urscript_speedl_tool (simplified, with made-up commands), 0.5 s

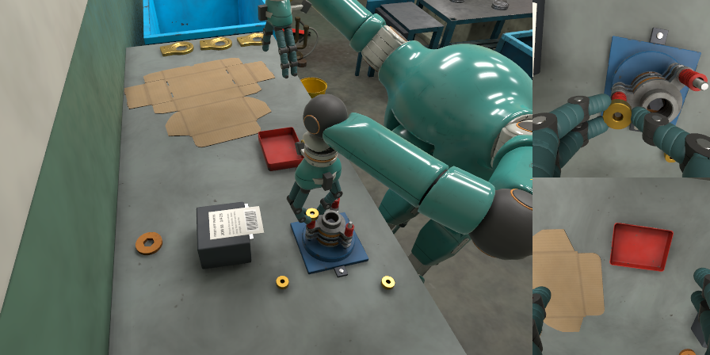R 22 444 889, 0 100 0, 39 0 -92, 126, tips 0 -75 146, 12 74 147, -12 74 147. L 90 593 508, -1 100 -1, 94 1 35, 17, tips 0 16 145, 12 -17 146, -12 -19 146. Base. Camera 715, -1 70 72, 100 1 0

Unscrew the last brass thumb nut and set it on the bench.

right: speedl(in_tool([0.000, 0.000, 0.000, 0.00, 0.00, 0.00]), a=5)
right: rq_move(0)
right: set_thumb([0.000, 0.000, 0.000])
right: set_index([0.000, 0.000, 0.000])
right: set_middle([0.000, 0.000, 0.000])
left: speedl(in_tool([0.003, -0.002, 0.000, 0.00, 0.00, -2.25]), a=5)
left: rq_move(251)
left: set_thumb([0.000, -0.011, -0.006])
left: set_index([0.000, 0.010, -0.005])
left: set_middle([0.000, 0.008, -0.004])
set_base([0.000, 0.000, 0.000])
